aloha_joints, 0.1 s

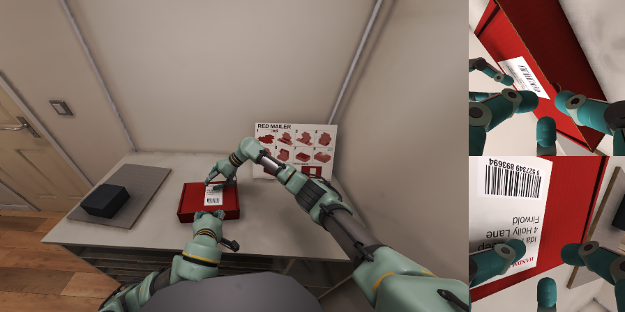R joints 63 12 -57 64 114 -86 -7, 593 57 114, -4 69 -72, 35 69 64, 34, tips 0 -30 149, 20 11 146, -19 11 146. L joints 24 11 -59 139 39 -147 109, 426 50 115, 79 -2 -62, -62 1 -79, 18, tips 0 17 147, 15 -9 147, -14 -9 147. Torso joints 435. Base. Camera 114 -7 633, 79 -7 -62, -9 -100 0
[0.410, 0.198, -1.034, 2.423, 0.688, -2.565, 1.899, 0.12, 0.000, 0.017, 0.147, 0.015, -0.009, 0.147, -0.014, -0.009, 0.147, 1.100, 0.211, -0.997, 1.110, 1.997, -1.508, -0.127, 0.24, 0.000, -0.030, 0.149, 0.020, 0.011, 0.146, -0.019, 0.011, 0.146, 0.435, 0.000, 0.000, 0.000]

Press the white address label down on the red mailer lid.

[0.405, 0.195, -1.035, 2.425, 0.684, -2.572, 1.899, 0.12, 0.000, 0.017, 0.147, 0.015, -0.009, 0.146, -0.014, -0.009, 0.147, 1.044, 0.301, -1.028, 1.380, 1.943, -1.460, 0.028, 0.22, 0.000, -0.024, 0.147, 0.020, 0.011, 0.146, -0.020, 0.011, 0.146, 0.435, 0.000, 0.000, 0.001]
